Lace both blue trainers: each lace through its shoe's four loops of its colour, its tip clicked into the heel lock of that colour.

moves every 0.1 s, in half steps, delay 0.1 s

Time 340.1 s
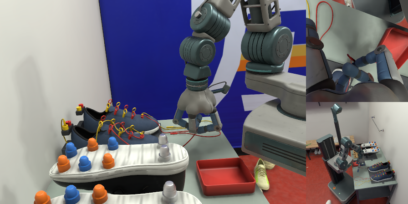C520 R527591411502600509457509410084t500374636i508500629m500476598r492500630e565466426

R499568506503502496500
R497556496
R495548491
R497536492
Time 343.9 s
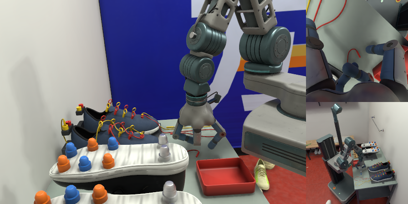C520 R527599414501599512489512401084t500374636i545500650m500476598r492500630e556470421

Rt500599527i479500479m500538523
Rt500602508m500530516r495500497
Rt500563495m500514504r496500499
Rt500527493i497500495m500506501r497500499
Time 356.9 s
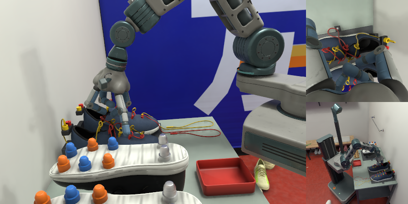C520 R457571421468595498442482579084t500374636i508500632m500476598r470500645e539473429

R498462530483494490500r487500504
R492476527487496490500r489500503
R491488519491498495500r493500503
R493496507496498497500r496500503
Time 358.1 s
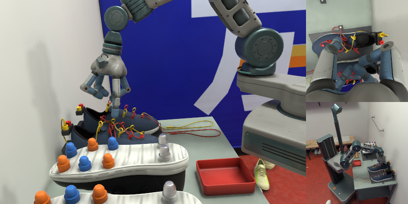C520 R456563427475596487438495578039t500449668i519500625m500507620r476500629e539474436

Rt500531491m500506501r502500497
Rt500512495m500506501
hold
hold
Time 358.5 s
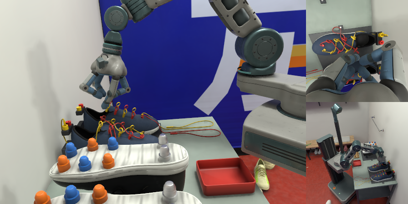C520 R456563427475596487438495578000t500499658i520500625m500518623r479500625e539474436

Rt500492501m500495502
Rm500495502
Rt500492501m500495502
Rt500474509m500495502
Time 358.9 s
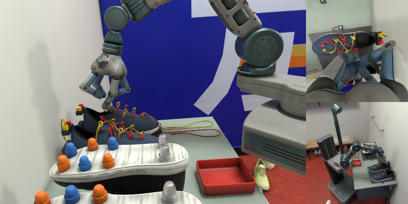C520 R456563427475596487438495578004t500493659i520500625m500516626r479500625e539474436

Rt500473508m500495501
Rt500473507m500495501
Rt500472503m500494500
Rt500472501m500494499
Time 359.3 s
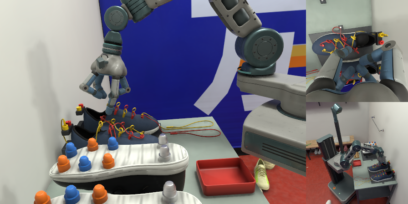C520 R456563427475596487438495578029t500463668i520500625m500510627r479500625e539474436

Rt500472498m500494498
Rt500477497m500493496
Rt500478495m500493496
Rt500480494m500493496
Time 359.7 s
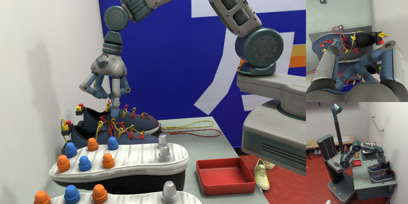C520 R456563427475596487438495578056t500428666i520500625m500503625r479500625e539474436

Rt500492497m500495500
Rt500487494m500494497
Rt500482492m500494494
Rt500480490m500493492
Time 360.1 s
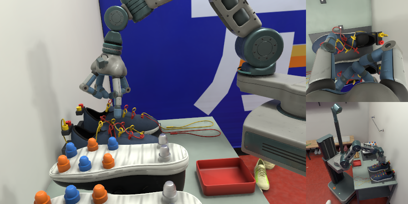C520 R456563427475596487438495578066t500411660i520500625m500496622r479500625e539474436

Rt500482490m500494493
Rt500487491m500494494
Rt500486490m500494494
Rt500488490m500494494
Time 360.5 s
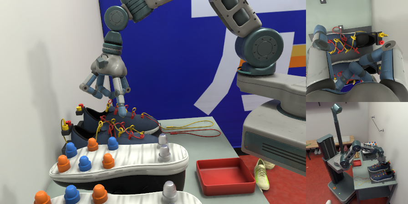C520 R456563427475596487438495578081t500388648i520500625m500488613r479500625e539474436

Rt500488489m500495494
Rm500495493
Rm500495493
Rm500495493
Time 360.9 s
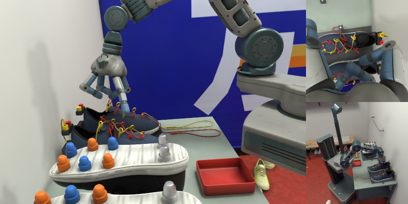C520 R456563427475596487438495578088t500375637i520500625m500482606r479500625e539474436

Rm500495493
hold
R498504500
R496510499
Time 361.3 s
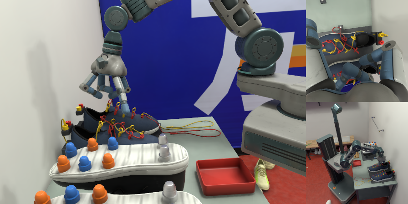C520 R456563427475596487438495578082t500375637i520500625m500477599r479500625e539474436

R494518499502498500500
R492526497504496503500
R491530495
R490532497504498503500
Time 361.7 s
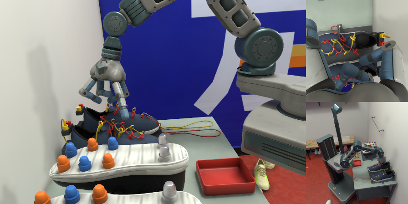C520 R455568427475596488437493577082t500375637i520500625m500476598r479500625e537475436

R490532497504496501500
R491530495504496501500
R490526497
R492522497502500502500
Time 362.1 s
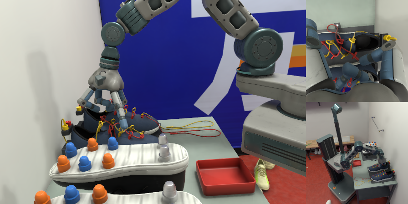C520 R452575426475596490435491575082t500375637i520500625m500476598r479500625e533478434

R494518499
R496516499
R498510500
R500506500
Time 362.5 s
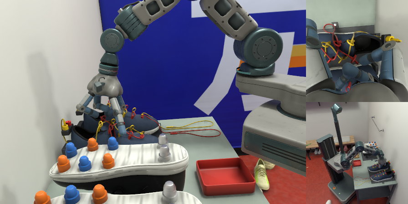C520 R451578426474596490435490575082t500375637i520500625m500476598r479500625e531480434

R500504500
hold
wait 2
Ri495500502r505500502
hold
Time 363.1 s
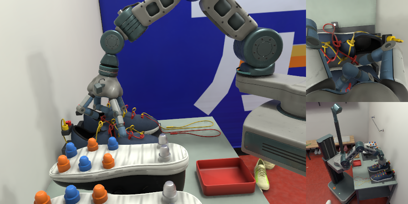C520 R451579426474596490435490575082t500375637i520500625m500476598r479500625e530480434

Ri495500502r505500502
Ri495500502r505500502
Ri495500501r505500502
Ri495500501r505500501
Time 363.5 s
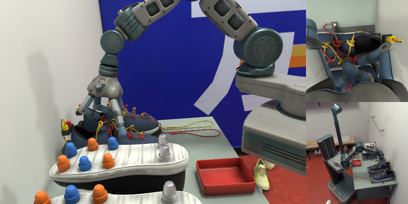C520 R451579426474596490435490575082t500375637i515500627m500476598r485500627e530480434

Ri494500500r506500500
Ri494500498r506500498
Ri493500497r507500497
Ri493500496r507500497
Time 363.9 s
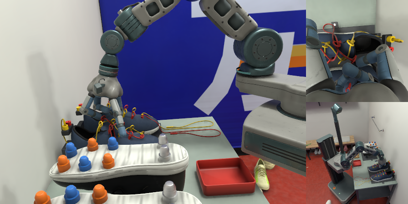C520 R451579426474596490435490575082t500375637i508500628m500476598r491500628e530480434

Rr507500496
Ri493500495r507500495
R500500500
R498500502
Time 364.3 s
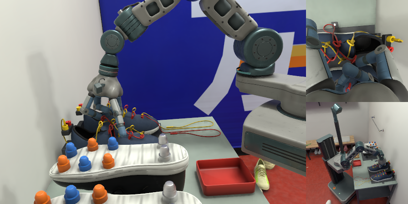C520 R451579426474596490435490575082t500375637i508500629m500476598r492500630e530480434

R497498506i493500494
R494496511
R494490517
R495484522
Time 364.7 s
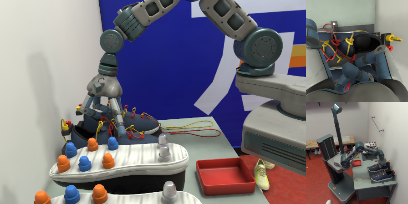C520 R450579427474596490435490576082t500375637i508500630m500476598r492500630e530480434

R501476524500504500500
R519466523498514498500
R536456517498524498500
R551448509499534496500
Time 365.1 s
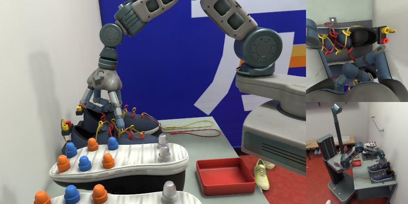C520 R451574432474596491439491578082t500375637i508500630m500476598r492500630e532478436

R562444504499540494500
R564444504499542494500
R562444506497544494500e565472498
R553446511497544496500
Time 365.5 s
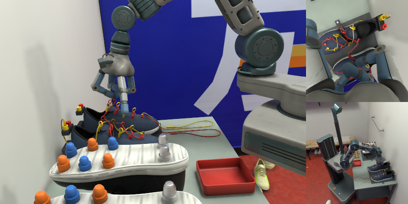C520 R463562433475597497462493592082t500375637i508500630m500476598r492500630e545470435

R546448518497544496500
R540450521497544496500
R537452523497544496500
R537452525495544495500
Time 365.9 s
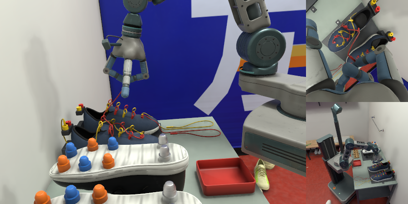C520 R474551437477597502494497600082t500375637i508500630m500476598r492500630e557465436

R535452525495542495500
R535452525495542495500
R535452525495544495500
R535454523496542497500
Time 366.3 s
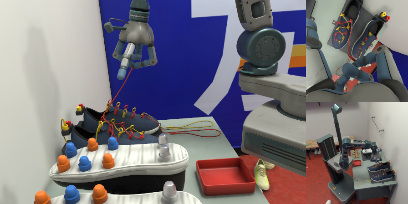C520 R481541442481598505526500597082t500375637i508500630m500476598r492500630e565463436

R531458522496538497500
R524468517496528497500
R515480510498520500500
R507490505
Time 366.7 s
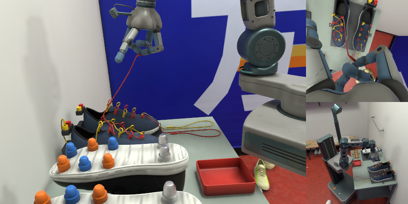C520 R488532447484598506551503586082t500375637i508500630m500476598r492500630e570462436

hold
R500500500500500498500
hold
hold
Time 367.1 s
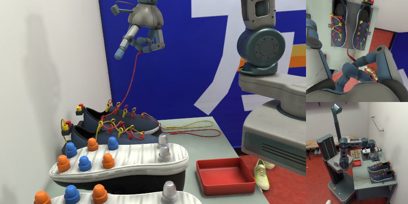C520 R489531448484599507555503584082t500375637i508500630m500476598r492500630e571462436

hold
hold
hold
hold
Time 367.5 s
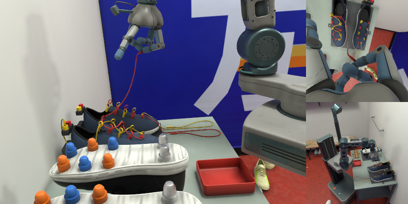C520 R489531448484599507555503584082t500375637i508500630m500476598r492500630e571462436

hold
hold
hold
hold
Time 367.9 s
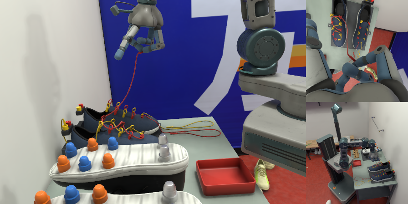C520 R489531448484599507555503584082t500375637i508500630m500476598r492500630e571462436

hold
R504510497498512500500
R511526491494528499500
R520546483488548500500
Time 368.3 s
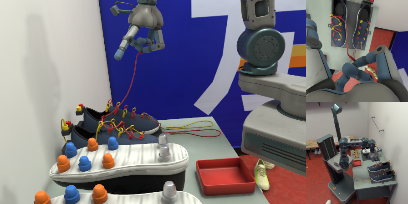C520 R489531447485599507557503582082t500375637i508500630m500476598r492500630e571462436

R529562476484568502500
R536572470479578503500
R536572470479578505500
R527558479485558506500
